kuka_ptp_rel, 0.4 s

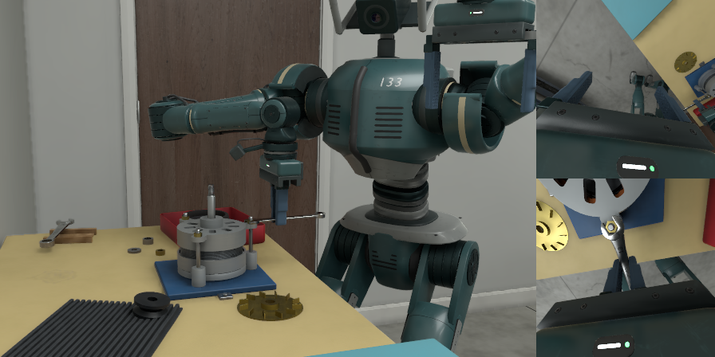R joints 82 32 -85 130 -95 96 129, 302 -82 110, 0 -1 -100, -53 -85 1, 13. L joints 141 52 -122 83 -62 104 -154, 454 352 357, 0 0 -100, 0 -100 0, 110. Torso joints 355. Base. Camera 1206 611 381, -77 -61 -17, -62 78 1

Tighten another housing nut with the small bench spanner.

R: PTP_REL {A1 0.03, A2 0.39, A3 -0.13, A4 1.16, A5 -0.14, A6 0.09, A7 -2.76}
R: GRIP(0.3)
L: PTP_REL {A1 0.09, A2 0.04, A3 0.01, A4 0.13, A5 0.01, A6 0.02, A7 0.09}
